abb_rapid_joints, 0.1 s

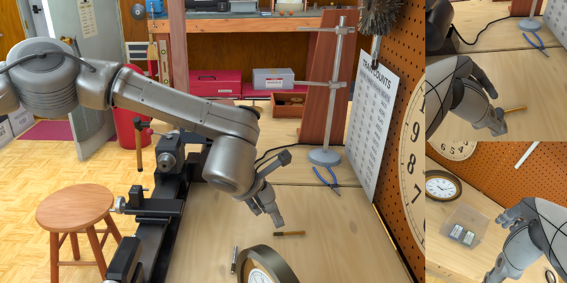R joints 117 37 -65 100 -95 99 -92, 483 68 1163, 0 0 -100, 100 0 0, 104, tips 9 -10 133, 25 112 135, 7 113 135, -11 113 131. L joints 83 65 -104 53 -105 60 -44, 767 588 847, 52 0 -86, 27 -95 16, 8, tips 17 -33 122, 18 -68 123, 7 -47 80, -11 -44 71. Torso joints 626. Camera 739 -9 1328, -16 88 -45, 99 16 -3
T_ROB_R: MoveAbsJ [116.5,37.4,-65.3,100.5,-94.7,98.7,-92.2], vmax, fine, tool0;
T_ROB_R: g_MoveTo 103.7;
T_ROB_R: Set_thumb [8.8,-9.9,133.1];
T_ROB_R: Set_index [24.9,112.2,134.9];
T_ROB_R: Set_middle [6.5,112.7,135.4];
T_ROB_R: Set_ring [-11.4,113.1,131.4];
T_ROB_L: MoveAbsJ [83.2,64.6,-104.4,53.3,-104.9,60.1,-44.5], vmax, fine, tool0;
T_ROB_L: g_MoveTo 7.6;
T_ROB_L: Set_thumb [16.9,-33.4,122.0];
T_ROB_L: Set_index [18.4,-67.7,123.4];
T_ROB_L: Set_middle [6.8,-46.7,80.3];
T_ROB_L: Set_ring [-11.2,-43.8,71.0];
Set_torso [626.3];

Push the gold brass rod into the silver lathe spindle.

T_ROB_R: MoveAbsJ [116.6,37.3,-65.3,100.5,-94.6,98.7,-92.1], vmax, fine, tool0;
T_ROB_L: MoveAbsJ [82.9,60.4,-106.8,50.9,-108.3,61.7,-46.5], vmax, fine, tool0;
T_ROB_L: g_MoveTo 7.3;
T_ROB_L: Set_thumb [16.5,-33.2,122.0];
T_ROB_L: Set_index [18.3,-67.6,123.3];
T_ROB_L: Set_ring [-11.1,-43.8,71.0];
